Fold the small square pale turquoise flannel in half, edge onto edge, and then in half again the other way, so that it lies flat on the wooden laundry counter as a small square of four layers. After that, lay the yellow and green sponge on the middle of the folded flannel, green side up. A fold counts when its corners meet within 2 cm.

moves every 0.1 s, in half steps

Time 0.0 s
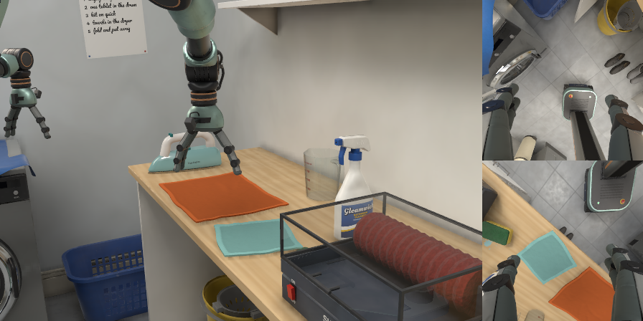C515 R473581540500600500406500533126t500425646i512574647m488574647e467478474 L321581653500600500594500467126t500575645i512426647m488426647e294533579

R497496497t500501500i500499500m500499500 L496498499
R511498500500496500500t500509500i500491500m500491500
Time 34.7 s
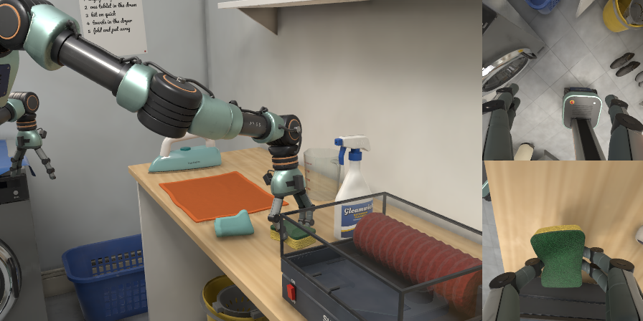C515 R520617530509599488580500561044t500469646i512530647m488530647e461535482 L320615653500600500594500467126t500575645i512426647m488426647e294567579

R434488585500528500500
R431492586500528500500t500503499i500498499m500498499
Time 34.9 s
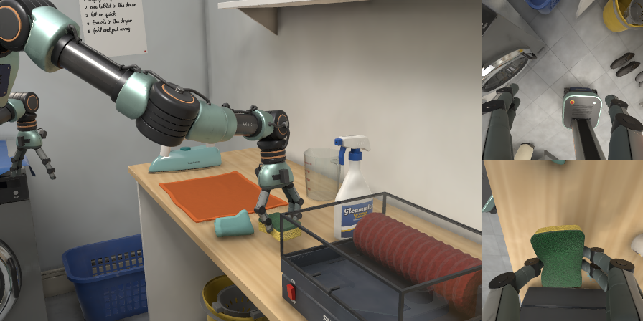C515 R513616539508599487585500552046t500468646i512530647m488531647e460539485 L320615653500600500594500467126t500575645i512426647m488426647e294567579

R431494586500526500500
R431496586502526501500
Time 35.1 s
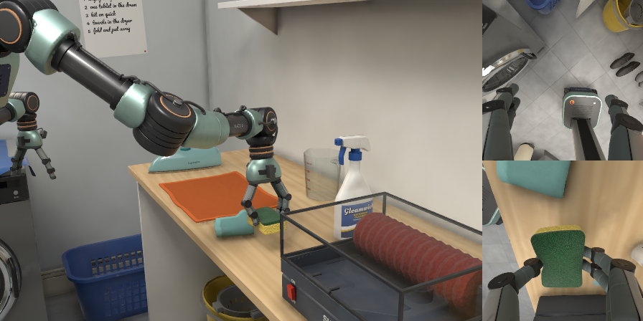C515 R506616549507599486590500543047t500467646i512531647m488532647e457545491 L321615653500600500594500467126t500575645i512426647m488426647e294567579

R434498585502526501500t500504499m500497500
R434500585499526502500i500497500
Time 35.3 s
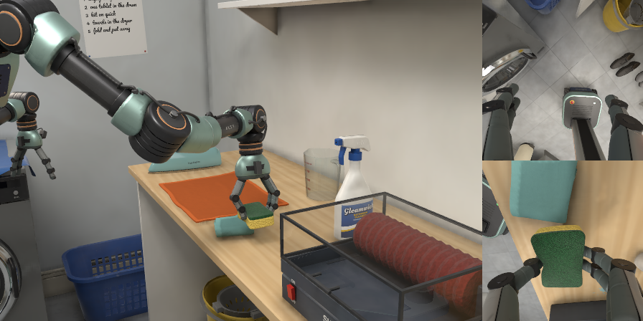C515 R499616558505599486594500534048t500467646i512532647m488532647e453550497 L320615653500600500594500467126t500575645i512426647m488426647e294567579

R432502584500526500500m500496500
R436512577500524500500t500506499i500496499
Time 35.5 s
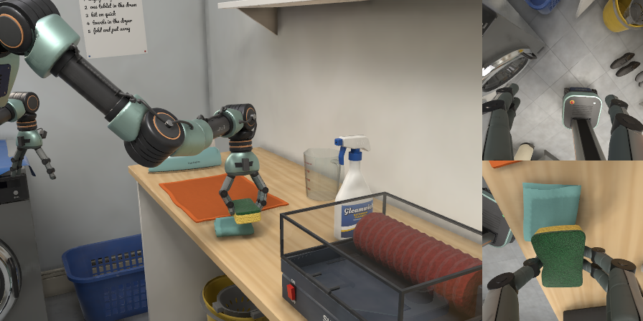C515 R492617567503599485597500525048t500467646i512532647m488532647e449555506 L321615653500600500594500467126t500575645i512426647m488426647e294567579

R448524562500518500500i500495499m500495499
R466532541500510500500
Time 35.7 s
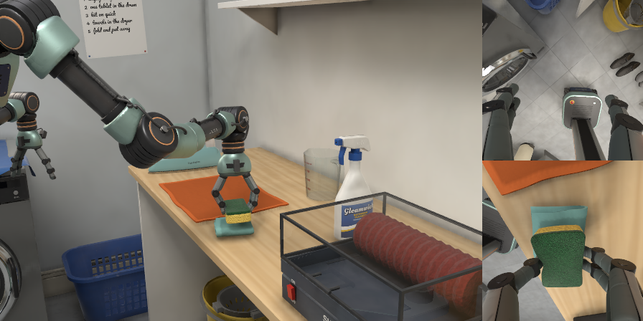C515 R487620573502599485598501519047t500467646i512531647m488532647e444558513 L320615653500600500594500467126t500575645i512426647m488426647e294567579

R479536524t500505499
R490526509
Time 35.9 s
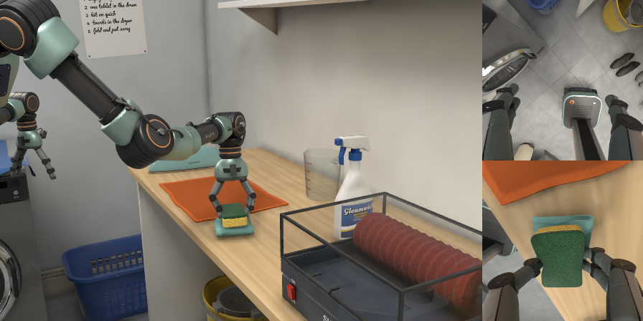C515 R486624575502599485598501518047t500467646i512531647m488532647e442560517 L320615653500600500594500467126t500575645i512426647m488426647e294567578

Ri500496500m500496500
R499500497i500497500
